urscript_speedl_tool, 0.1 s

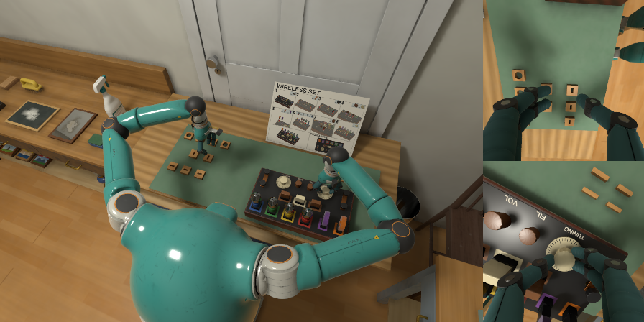R 259 1013 533, 0 100 0, 99 0 16, 23, tips 0 -20 145, 12 20 147, -12 19 146. L -217 904 699, 0 100 -1, -36 -1 -93, 38, tips 0 28 145, 12 -27 147, -12 -27 147. Base. Camera 1118, -7 82 56, 100 8 0

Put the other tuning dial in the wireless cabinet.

speedl(in_tool([-0.001, -0.002, 0.007, 0.00, 0.00, 0.00]), a=5) # right
rq_move(239) # right
set_thumb([0.000, 0.000, 0.000]) # right
set_index([0.000, 0.000, 0.000]) # right
set_middle([0.000, 0.000, 0.000]) # right
speedl(in_tool([0.000, 0.000, 0.000, 0.00, 0.00, 0.00]), a=5) # left
rq_move(179) # left
set_thumb([0.000, 0.000, 0.000]) # left
set_index([0.000, 0.000, 0.000]) # left
set_middle([0.000, 0.000, 0.000]) # left
set_base([0.000, 0.000, 0.00])
